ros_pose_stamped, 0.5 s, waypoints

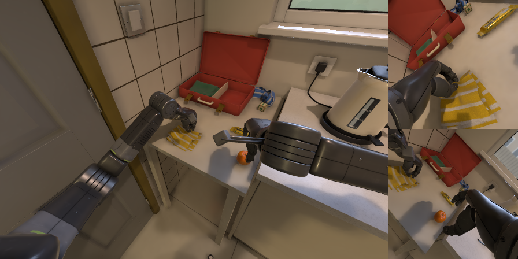R 456 -58 982, 24 1 -97, 97 5 24, 70, tips 15 5 125, 23 89 126, 6 89 125, -10 40 66, -21 39 60. L 616 167 857, 4 -2 -100, -93 36 -5, 0, tips 16 -43 122, 23 -56 125, 7 -56 125, -10 -43 56, -22 -42 51. Base. Head 13 38. Camera 120 20 1337, 71 18 -68, 23 -97 -2
right_pose: {position: {x: 0.4556, y: -0.0580, z: 0.9823}, orientation: {x: 0.684, y: 0.720, z: 0.088, w: 0.082}}
right_gripper: {position: 0.0695}
right_thumb: {thumb_x: 0.0151, thumb_y: 0.0048, thumb_z: 0.1247}
right_index: {index_x: 0.0234, index_y: 0.0893, index_z: 0.1255}
right_middle: {middle_x: 0.0062, middle_y: 0.0894, middle_z: 0.1251}
right_ring: {ring_x: -0.0097, ring_y: 0.0400, ring_z: 0.0660}
right_little: {little_x: -0.0215, little_y: 0.0392, little_z: 0.0597}
left_pose: {position: {x: 0.6158, y: 0.1667, z: 0.8572}, orientation: {x: -0.566, y: 0.824, z: -0.019, w: 0.013}}
left_gripper: {position: 0.0000}
left_thumb: {thumb_x: 0.0157, thumb_y: -0.0434, thumb_z: 0.1224}
left_index: {index_x: 0.0232, index_y: -0.0564, index_z: 0.1250}
left_middle: {middle_x: 0.0066, middle_y: -0.0556, middle_z: 0.1245}
left_ring: {ring_x: -0.0104, ring_y: -0.0428, ring_z: 0.0559}
left_little: {little_x: -0.0219, little_y: -0.0419, little_z: 0.0511}
base: {forward: 0.0000, left: 0.0000, turn_left: 0.000}
head: {pan: 0.229, tilt: 0.663}

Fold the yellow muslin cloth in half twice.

right_pose: {position: {x: 0.4555, y: -0.0580, z: 0.9824}, orientation: {x: 0.684, y: 0.720, z: 0.088, w: 0.082}}
right_gripper: {position: 0.0699}
right_thumb: {thumb_x: 0.0152, thumb_y: 0.0046, thumb_z: 0.1247}
right_index: {index_x: 0.0234, index_y: 0.0895, index_z: 0.1255}
right_middle: {middle_x: 0.0062, middle_y: 0.0898, middle_z: 0.1252}
right_ring: {ring_x: -0.0104, ring_y: 0.0401, ring_z: 0.0662}
right_little: {little_x: -0.0213, little_y: 0.0393, little_z: 0.0599}
left_pose: {position: {x: 0.6188, y: 0.1657, z: 0.8562}, orientation: {x: -0.566, y: 0.824, z: -0.018, w: 0.013}}
left_gripper: {position: 0.0174}
left_thumb: {thumb_x: 0.0146, thumb_y: -0.0293, thumb_z: 0.1244}
left_index: {index_x: 0.0234, index_y: -0.0627, index_z: 0.1259}
left_middle: {middle_x: 0.0062, middle_y: -0.0615, middle_z: 0.1258}
left_ring: {ring_x: -0.0104, ring_y: -0.0407, ring_z: 0.0633}
left_little: {little_x: -0.0208, little_y: -0.0396, little_z: 0.0579}
head: {pan: 0.228, tilt: 0.666}
